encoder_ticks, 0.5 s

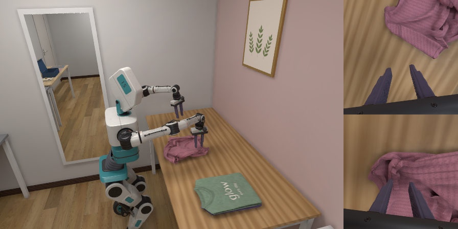R joints 97 3 -111 37 111 -83 126, 621 -92 50, 0 0 -100, -100 7 0, 39. L joints 112 34 -98 77 102 -92 -22, 565 209 197, 13 -1 -99, -89 -43 -12, 45. Torso joints 281. Base. Camera -15 -1469 1050, 26 87 -43, 95 -30 -3
3152,2077,783,2474,3313,1102,3483,39,3321,2434,934,2919,3208,997,1796,45,281,0,0,2048

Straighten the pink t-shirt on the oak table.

3134,2076,783,2463,3306,1112,3473,39,3321,2434,934,2919,3208,997,1796,45,281,0,0,2048
